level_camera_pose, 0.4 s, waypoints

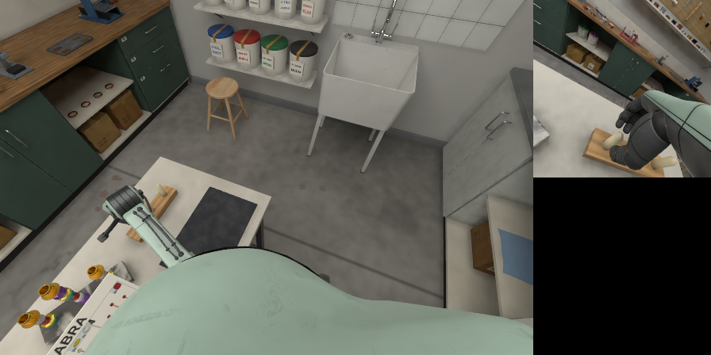R -484 779 346, 0 100 0, -84 0 55, 34, tips 19 29 149, 31 83 150, 8 83 150, -13 48 80. Base. Camera 878, 0 83 56, 100 0 0
R379695336500600500416500555034t500500500i500500500m500500500r500500500 B500500500

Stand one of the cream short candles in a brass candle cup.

R379698337500600500416500555034m500501500
